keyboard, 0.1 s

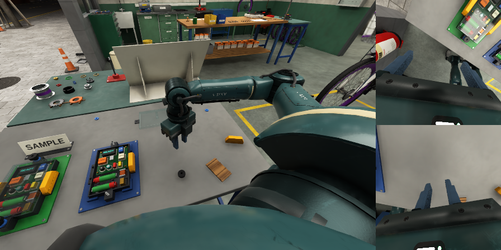R -29 401 324, 0 100 0, 70 0 72, 32. L -568 242 -16, 0 100 0, 80 0 60, 110. Base. Head -37 44. Camera 480, 0 69 72, 100 0 0

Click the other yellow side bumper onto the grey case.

R> d27 w8 q4
